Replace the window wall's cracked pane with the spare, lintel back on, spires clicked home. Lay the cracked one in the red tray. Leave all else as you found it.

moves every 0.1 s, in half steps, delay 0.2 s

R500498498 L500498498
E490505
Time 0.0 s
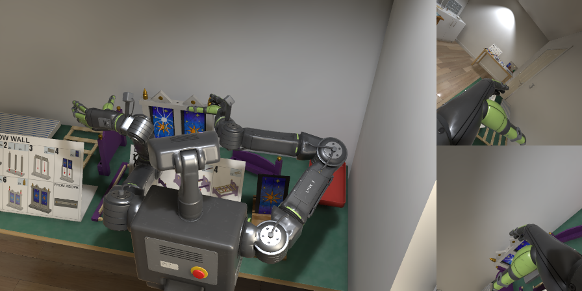C540 R492728578419510558559515579096t515488623i521606624m504606625r487607622l472604602e588733521 L407720565464509593593500536096t515512623i521394624m504394625r487393622l472396602e447784563

E465518
E433535
E409547
L501498496 E405550
E422541
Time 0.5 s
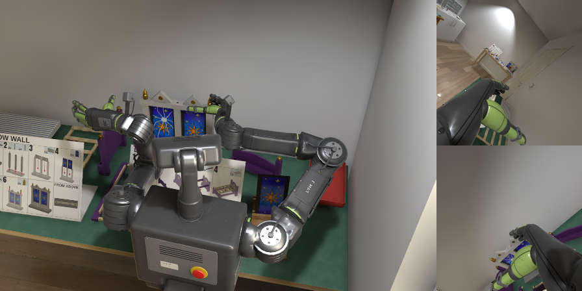C540 R492728578419510558559515579096t515488623i521606624m504606625r487607622l472604602e588733521 L407720565464509593593500536096t515512623i521394624m504394625r487393622l472396602e447784563

hold
hold
hold
hold
hold
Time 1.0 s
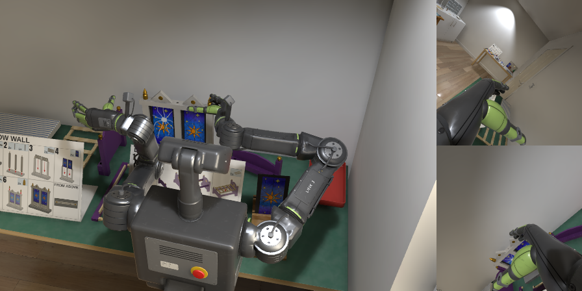C540 R492728578419510558559515579096t515488623i521606624m504606625r487607622l472604602e588733521 L407720565464509593593500536096t515512623i521394624m504394625r487393622l472396602e447784563

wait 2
R499496496 L500496498
R499486496e500490500 L500486498e500490500
R501472498e500476500 L500472498e500476500
R501460498e500462500 L501460496e500464500
R501450498e500454500 L501450496e500452502
R499444496e500450498 L501444496e501444504
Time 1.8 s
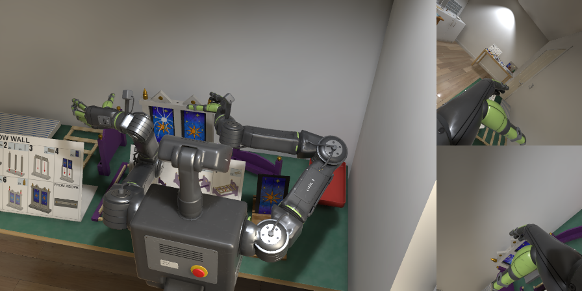C540 R492725578419510558559515579096t515488623i521606624m504606625r487607622l472604602e588731521 L407717565464509593593500536096t515512623i521394624m504394625r487393622l472396602e447781563

R499452496e500456500 L500452498e500456502
R500456498e500460500 L500456498e500460500
R500460498e500462502 L500460498e500464498
R501456498e500460500 L501456498e500460500
R501458496e500460500 L501458496e500462500
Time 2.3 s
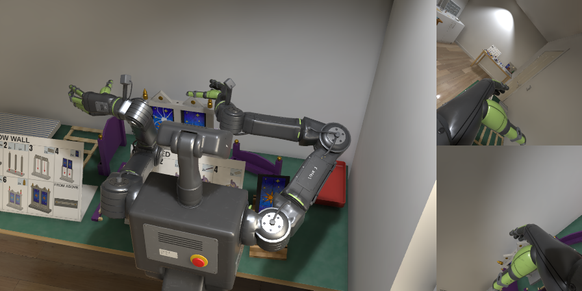C540 R492712578419510558559515579096t515488623i521606624m504606625r487607622l472604602e588719521 L407704565464509593593500536096t515512623i521394624m504394625r487393622l472396602e447768563

R501456496e500460500 L501458496e500462500
R499458496e500460502 L499458496e500464498
R500458498e500460502 L500456498e500462498
R500462498e500460502 L500462498e499466496
R501472498e502468501 L501472498e499480496
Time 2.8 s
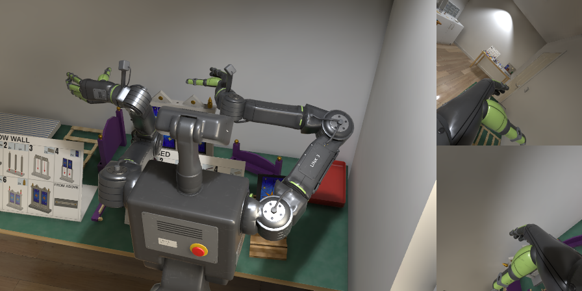C540 R492701578419510558559515579096t515488623i521606624m504606625r487607622l472604602e588708521 L407693565464509593593500536096t515512623i521394624m504394625r487393622l472396602e447757563

L501486496
hold
R499498496
hold
hold
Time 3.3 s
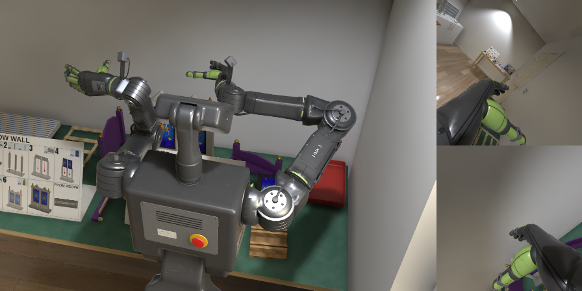C540 R492696578419510558559515579096t515488623i521606624m504606625r487607622l472604602e588701521 L407688565464509593593500536096t515512623i521394624m504394625r487393622l472396602e447752563

hold
Lr500501500
Li501500500m501500500r500518501l500505503
Li502500500r501547490l503533506
Lm502500500r502563461l507560489
Li502500500r502546449l507559460
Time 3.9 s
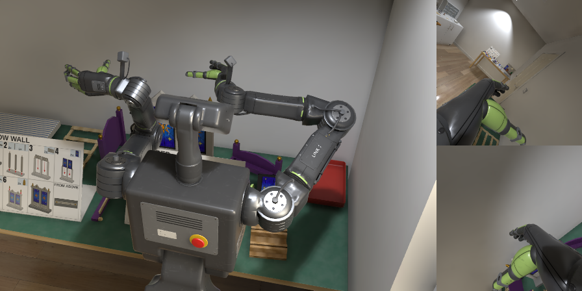C540 R492696578419510558559515579096t515488623i521606624m504606625r487607622l472604602e588701521 L407687565464509593593500536096t515512623i522395624m504394625r487403622l472398604e447752563

Lr501520456l502532454
Ll500507468
Lr501500493l501498489
Ll500499497
Rr500499500 Lr500500499l501500498
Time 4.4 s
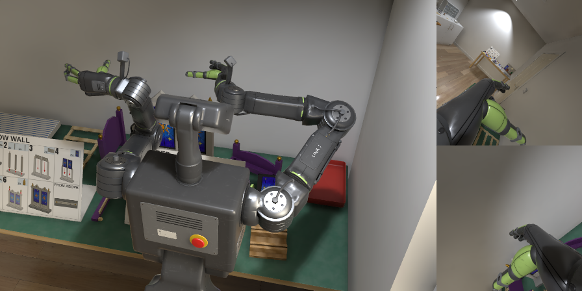C540 R492696578419510558559515579096t515488623i521606624m504606625r487607622l472604602e588701521 L407687565464509593593500536096t515512623i524395624m506394625r489460568l478461562e447751563

Ri501500500m501500500r500482501l500495503 Lr500500499
Ri502500500r501452490l503467506 Ll501500499
Rm502500500r502437461l507440489
Ri502500500r502454449l507441460
Rr502480458l502468454
Rr501497482l501494468
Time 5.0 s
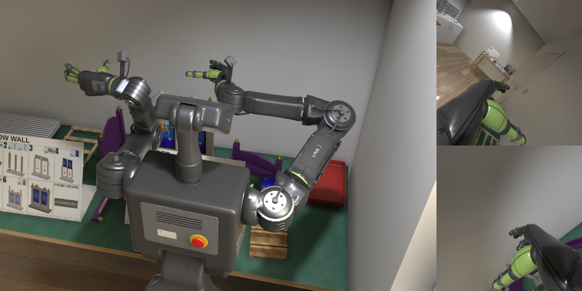C540 R492696578419510558559515579096t515488623i523605624m505606625r488559611l476571608e588701521 L407687565464509593593500536096t515512623i524395624m506394625r490460566l479461560e447751563

Rl501501491
Rr500501495l501501496
Rr500501496 B501506507
Rr500500498l500500498 B501518520
Rr500500499l500500499 B502531535
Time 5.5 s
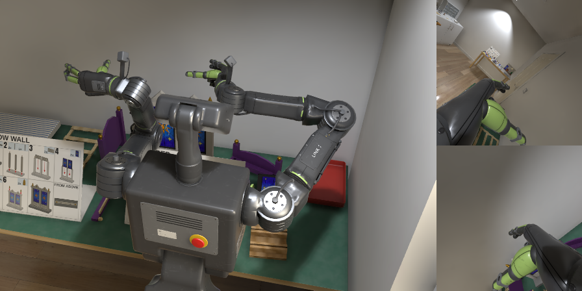C540 R492696578419510558559515579096t515488623i524605624m506606625r490540569l479539562e588701521 L407687565464509593593500536096t515512623i524395624m506394625r490460566l479461560e447751563

B502543548
B503550557
B503554560
B503553559
B502547553
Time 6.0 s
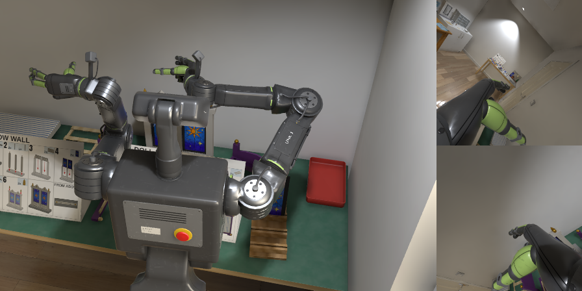C540 R460696583412510546547515587096t515488623i524605624m506606625r490540566l479539560e561701540 L377688558452509587587500549096t515512623i524395624m506394625r490460566l479461560e417752561

B501538544
B501526531
B501514516
hold
hold
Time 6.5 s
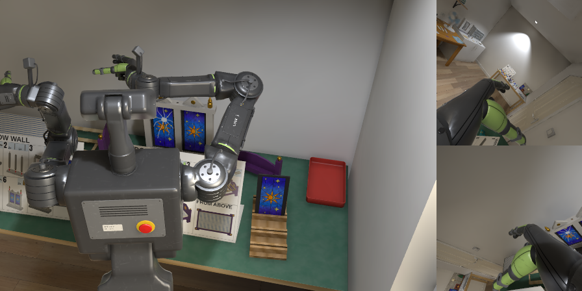C540 R416696580405510530531515594096t515488623i524605624m506606625r490540566l479539560e527701557 L339688542437509577577500563096t515512623i524395624m506394625r490460566l479461560e380751553

hold
hold
hold
hold
hold
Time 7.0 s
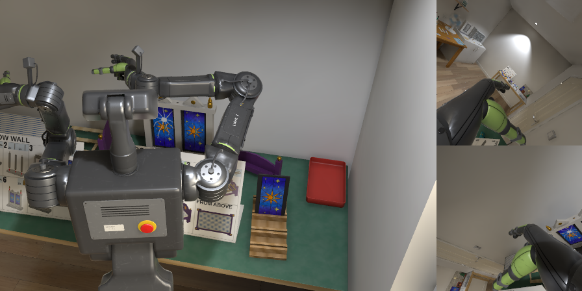C540 R417696581405510529530516594096t515488623i524605624m506606625r490540566l479539560e524701558 L340687542436509577577500564096t515512623i524395624m506394625r490460566l479461560e378751552

hold
hold
R513502513485502509500t500502501i500497501m500498500 L508488525499502510500t500498501i500503501m500502500
R520508530469502515500t500512501i500485501m500488500 L509480555498504518500t500488501i500515501m500512500
R528514545454502522500t500511501 L515476584496508526500t500489501
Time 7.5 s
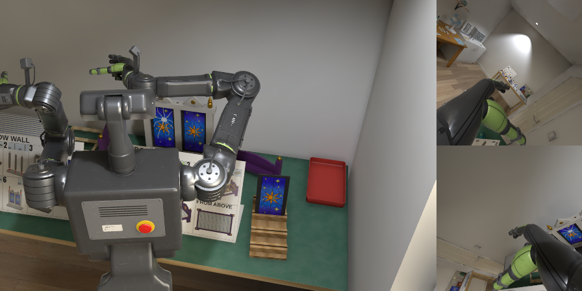C540 R415696581405510529530515594096t515488623i524605624m506606625r490540566l479539560e524701558 L339687541436509577577500564096t515512623i524395624m506394625r490460566l479461560e378751552

R534516549447504528500t500514501i500489500m500488500 L520476596497512530500t500486501i500511500m500512500
R538518547445502529500t500512500i500490500m500488500 L523484602499514530500t500488500i500510500m500512500e480550472
R536520543445500531500t500512500i500489500m500488500 L526492601500518528500t500488500i500511500m500512500e455540468
R535520539445500533500t500512500i500489500m500488500 L526502601502520526500t500488500i500511500m500512500e453536466
R535520537445500533500t500511500i500489500m500488500 L526508601502522524500t500489500i500511500m500512500
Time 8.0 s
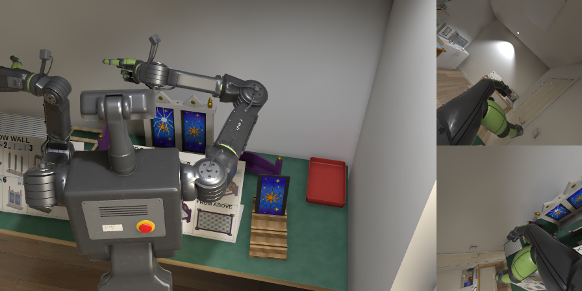C540 R422699592404502529524557578071t515504625i524589626m506591625r490540566l479539560e531710558 L343682564442497581579519558071t515496625i524411626m506409625r490460566l479461560e376763547

R535520533449498534500t500510500i500495500m500489500 L528518599502526524500t500490500i500505500m500511500
R536520529451498538500t500508500i500494500m500495500 L532524597502528524500t500492500i500506500m500505500
R536518525450498540500t500502500m500496500 L532532595502530522500t500498500m500504500
R536514521450498540500t500499500i500498500m500499500 L530538593504532520500t500501500i500502500m500501500
R535512517454498542500t500505499i500496499m500495499r500500499l500500499 L529546589504534522500t500495499i500505499m500505499r500500499l500500499
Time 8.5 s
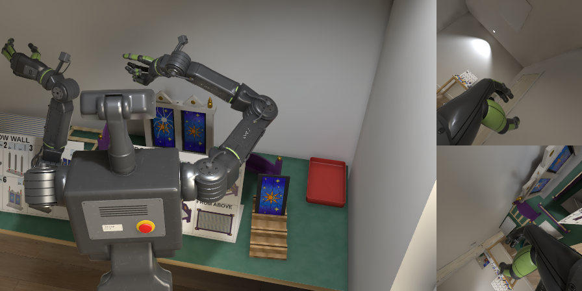C540 R432705602406485531499592540039t515520625i524575626m506574625r490540566l479539560e539723556 L351685592462485591583538540039t515480625i524425626m506426625r490460566l479461560e367773538

R533510517456498544500t500501500i500499500m500499500r499500500l501500500 L527552585504538522500t500498500i500501500m500501500r500501500l500500499
R531506515456500546500t500502500r500500501 L524556576504540524500r500501500l501500500
R531504513456500548500r500500501l500500501e515548483 L520558568502542526500i500498500r500500501l500500501
R527502510458500549500i500501500 L516554554502544526500
R525500510460502547500 L513546539502542528500
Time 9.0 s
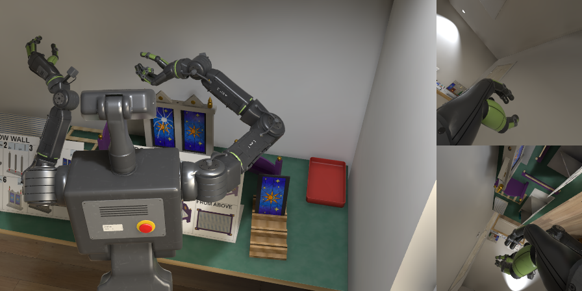C540 R442707609416465541460592498034t515522624i524571626m506571625r490540566l479539559e545736552 L360698617497478598583554515033t515478624i524429626m506429625r490460566l479461559e360780528

R519500508460502547500 L508538527499540530500
R516500505458504549500 L505530516497540532500
R512500505458506549500 L501522508495538534500
R509500507458506547500 L502518502495536536500
R505502506456506544500 L504514496493534538500
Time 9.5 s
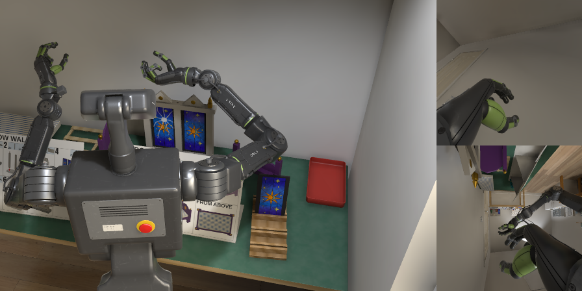C540 R448708612436451559425558468035t515522624i524572626m506572625r490540567l478539560e548749548 L365711628539484591565574485034t515478625i524428625m506429625r490460567l479461560e349780520

R503504506456508544500 L506514495489532537500
R501508508454508542500 L506514495485530537500
R501508508454508540500 L510516495481528537500
R501510510452510540500 L514520497477526536500
R503514512452510540500 L516522499473524536500
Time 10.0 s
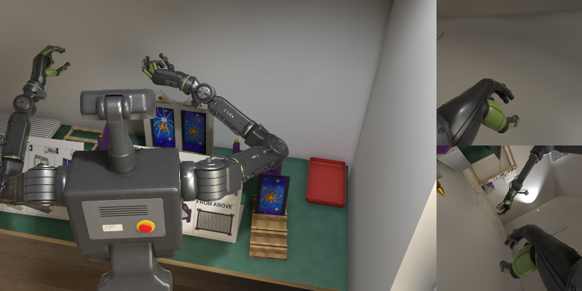C540 R451709616460459582409507459035t515522624i524572626m506572625r490540567l478539560e550751545 L367718628566510574530587461034t515478625i524428625m506429625r490460567l479461560e340772518

R507520515451512538500 L522526504469520533500
R507526513451514536500 L529530511467518531500
R509526515451516536500 L541534516463516529500
R509528513451514538500 L551532518461514529500
R513530513451516538500 L565530520459510529500
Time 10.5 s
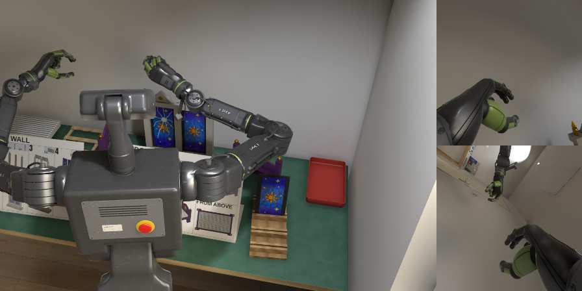C540 R452716621479490597412458477035t515522624i524572626m506572625r490540567l478539560e552739547 L372727628571549551493577437034t515478625i524428625m506429625r490460567l479461560e332755522

R515532511453518536500 L576526523459506529500e533436555
R515532509455522536500 L590522524461502531500e547434560
R519534510455524538500 L600518523463498533500e564434568
R521534508455526538500 L611510519467494535500e577430567
R524534506457528536500 L615502516471490538500
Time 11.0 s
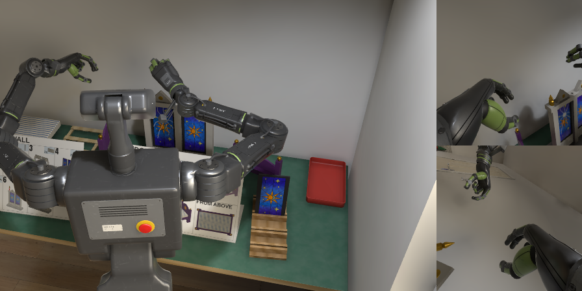C540 R455726625491529595432428516035t515522624i524572626m506572625r490540567l478539560e548739550 L389737634557579521471544415034t515478625i524428625m506429625r490460567l479461560e339739535

R524532502459530537500 L620492510479486538500
R528528500461534537500 L620486506486484541500
R528526498465534535500e479508512 L610480499495482540500
R526524496469534531500 L601474497501480538500
R520516496478528522500 L579476495505484531500
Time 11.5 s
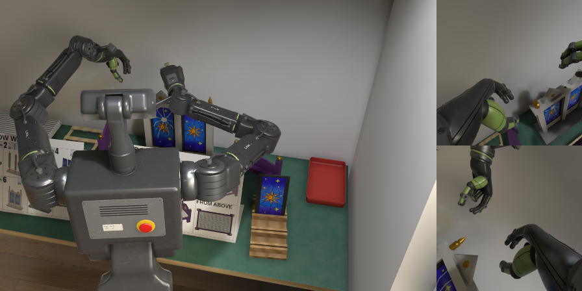C540 R462737627498563578470425559035t515522624i524572626m506572625r490540567l478539560e542743553 L418739638525597503471511405034t515478625i524428625m506429625r490460567l479461560e363721551

R512510495485518515500 L555482495504490520500
R504504496491510507500 L524492496503494510500
hold
hold
hold
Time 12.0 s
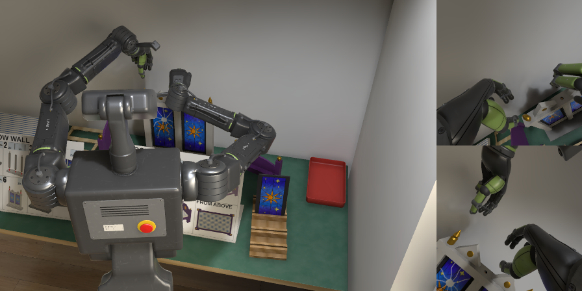C540 R467742626498576565498435576035t515522624i524572626m506572625r490540567l478539560e539745555 L436734638501600507481507402034t515478625i524428625m506429625r490460567l479461560e384710554

hold
hold
R500498498
hold
L496496496
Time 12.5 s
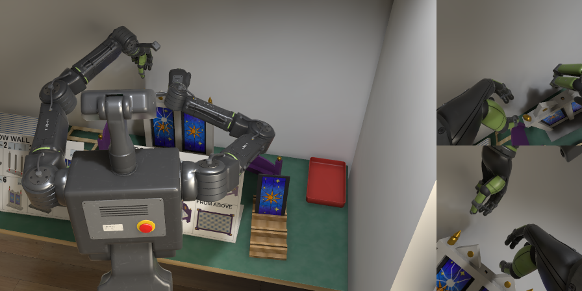C540 R467742626499577564499436577035t515522624i524572626m506572625r490540567l478539560e538744555 L436734638501600507481507402034t515478625i524428625m506429625r490460567l479461560e384710554

L495496494
hold
hold
hold
R498526498 L496522496
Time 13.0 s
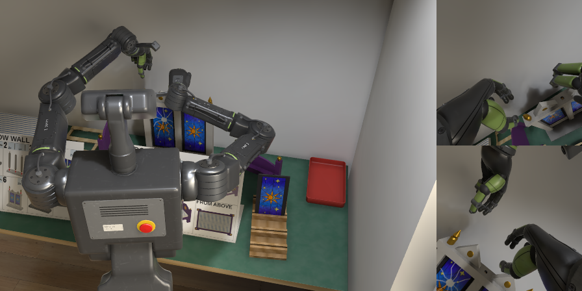C540 R467742626499576564498436576035t515522624i524572626m506572625r490540567l478539560e538745555 L436734638501600507481507402034t515478625i524428625m506429625r490460567l479461560e383710554

R498556498 L494548496e486522505
R496576498 L492568497
R496578498 L492570497
R498572498500498500500e505534484 L494564496
R498558498e505522488 L494552496500498500500
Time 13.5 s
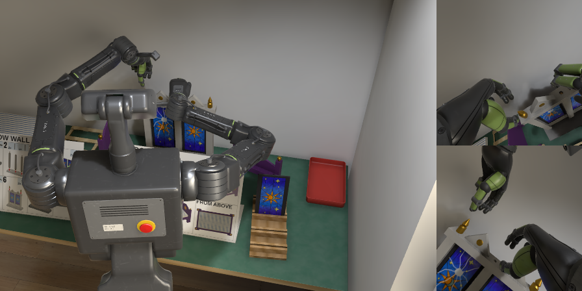C540 R467755626499577564498436577035t515522624i524572626m506572625r490540567l478539560e539750553 L435745638501600507481507402034t515478625i524428625m506429625r490460567l479461560e380714554

R498536496 L496542496
R499522494 L498534496
R498512496 L498526496
R498514496 L498524496
R498514498 L498516498
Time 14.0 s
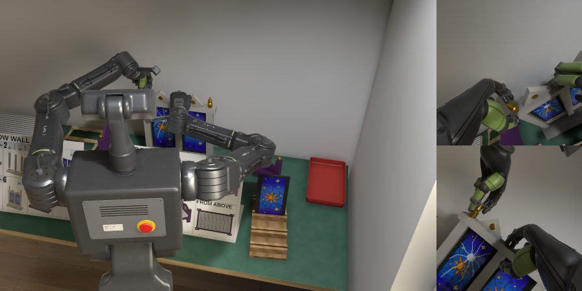C540 R467766626498576565498435576036t515522624i524572626m506574626r490540567l478539560e540756550 L434758637501600507482507402034t515478625i524428625m506429625r490460567l479461560e376722555

Ri500498500m500496500
hold
Ri499497499m501494499
Ri499496499m501493499
Rm500492499
Ri500496500m500492499
